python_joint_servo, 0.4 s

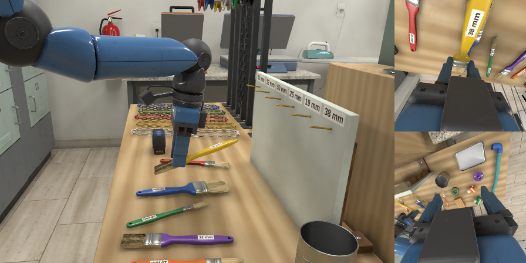R joints -23 41 72 0 -113 23, 606 11 1129, 0 0 -100, 0 -100 0, 94. L joints 36 4 83 -4 -95 -28, 355 431 878, -14 -2 -99, 13 -99 1, 37. Torso joints 845. Base. Camera 384 -230 1166, 2 95 -32, 100 -2 1
right.servo_j([-0.407, 0.718, 1.263, 0.000, -1.980, 0.407])
right.gripper.move(0.094)
left.servo_j([0.622, 0.072, 1.454, -0.064, -1.658, -0.495])
left.gripper.move(0.037)
torso.move(0.845)
base.move(0.000, 0.000, 0.000)

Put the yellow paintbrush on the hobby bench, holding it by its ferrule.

left.servo_j([0.661, 0.261, 1.058, -0.208, -1.675, -0.515])
left.gripper.move(0.024)
